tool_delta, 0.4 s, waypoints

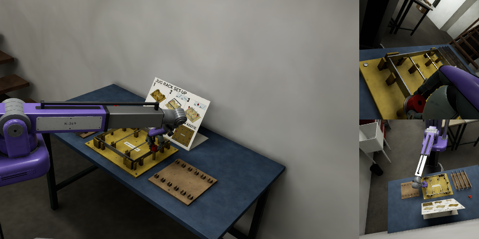R -41 1025 1452, 0 100 0, -97 0 25, 25, tips 15 27 122, 20 66 123, 4 66 122, -12 60 120, -28 62 108. Base. Camera 1105, 4 50 86, 100 -9 0

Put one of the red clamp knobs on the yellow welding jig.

R500501501500500531485t502521494i500485497m500496499r500500500l500500500 B500500500
